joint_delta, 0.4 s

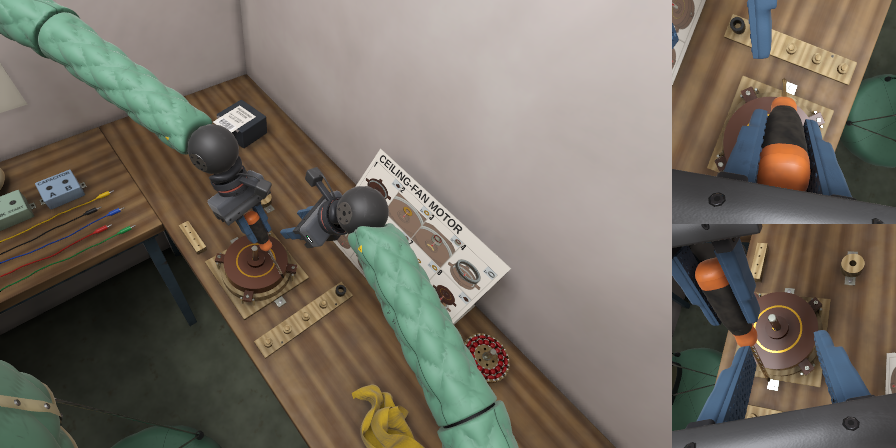R joints 69 25 -80 105 -84 62 -38, 647 165 1102, -22 62 -75, 94 35 1, 49. L joints 96 65 -114 131 -99 49 -14, 582 208 1074, 14 -41 -90, -98 -18 -7, 29. Torso joints 842. Base. Camera 370 -218 1801, 41 40 -82, 79 -60 10

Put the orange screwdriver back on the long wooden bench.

R499500499500499499499500 L464533531470579420882490 T501 B500500500
